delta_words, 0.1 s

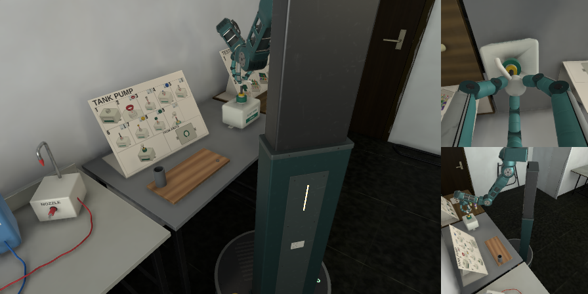R 82 467 1306, 0 100 -1, -97 0 -25, 28, tips 0 -21 152, 21 12 152, -20 11 152. Base. Camera 692, -2 54 84, 100 3 0

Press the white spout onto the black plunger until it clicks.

R right 4 away 7 cw 1 close 14t500529483i463479471m537481473 B500500500
